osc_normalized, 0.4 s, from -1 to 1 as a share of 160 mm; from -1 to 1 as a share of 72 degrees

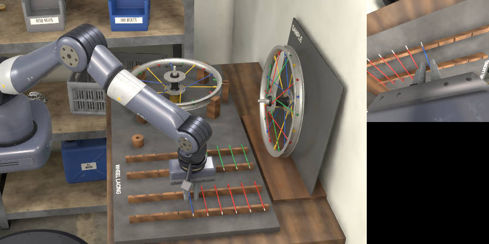R 543 -356 70, 2 18 -98, -100 5 -1, 14. Base. Camera 334 -1432 1036, 14 82 -56, 98 -17 0

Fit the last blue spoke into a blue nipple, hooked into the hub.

[0.002, 0.011, -0.006, 0.000, 0.000, 0.000, 0.74, 0.000, 0.000, 0.000]
